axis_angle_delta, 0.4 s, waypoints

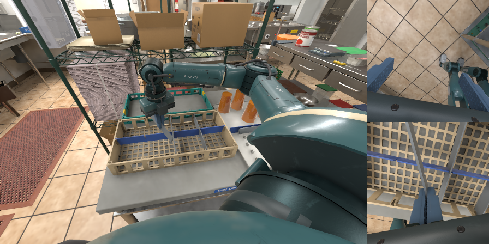R 456 -240 152, 0 0 -100, -9 -100 0, 2. L 375 433 257, 0 0 -100, 0 -100 0, 110. Base. Head -40 42. Camera 94 -54 521, 57 -48 -67, -64 -77 0

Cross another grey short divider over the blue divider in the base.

right position: 3.4 6.4 -1.9; rotation: 0.00 0.01 -1.00 23.8; gripper: 0.0
left position: 0.0 0.0 -0.1
base: 0.0 0.0 0.0
